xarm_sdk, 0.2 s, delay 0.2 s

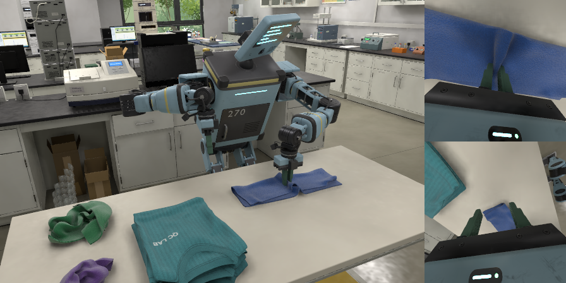R 409 -311 995, 18 1 -98, -92 34 -17, 60. L 513 -12 829, -1 0 -100, 2 100 0, 12. Base. Camera 1553 -740 1516, -87 33 -37, 37 93 -3
right.set_servo_cartesian([409.0, -310.5, 995.4, -170.3, 4.1, -109.8])
right.set_gripper_position(466)
left.set_servo_cartesian([512.8, -11.6, 829.1, -179.8, -0.4, 179.0])
left.set_gripper_position(95)
base.move(0.0, 0.0, 0.0)

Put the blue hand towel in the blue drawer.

right.set_servo_cartesian([408.7, -309.9, 995.8, -170.4, 4.4, -109.5])
left.set_servo_cartesian([512.0, -10.4, 865.5, -179.8, -0.2, 178.7])
left.set_gripper_position(46)
base.move(0.0, 0.2, 0.0)
